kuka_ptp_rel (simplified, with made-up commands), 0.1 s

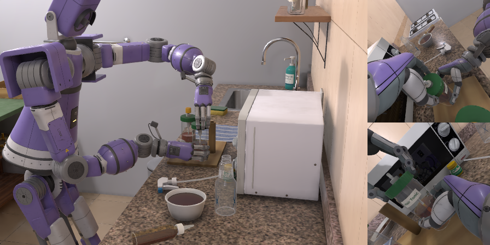R joints 23 -2 -52 91 -61 -41 149, 473 160 60, 59 78 -21, 80 -60 1, 47, tips 16 12 124, 22 73 125, 4 75 125, -13 77 122. L joints 105 55 -97 97 116 -56 -48, 467 159 153, 0 0 -100, -18 98 0, 55, tips 15 -11 124, 22 -83 126, 4 -81 126, -12 -76 122. Torso joints 510. Base. Camera 763 -1443 646, -21 93 -29, 98 21 -1

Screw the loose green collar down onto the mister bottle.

R: PTP_REL {A1 -0.01, A2 -0.04, A3 -0.02, A4 -0.04, A5 -0.05, A6 -0.02, A7 0.01}
R: GRIP(31.9)
L: PTP_REL {A1 -0.75, A2 -1.16, A3 1.00, A4 -2.29, A5 1.76, A6 -3.11, A7 -4.93}
L: GRIP(41.0)
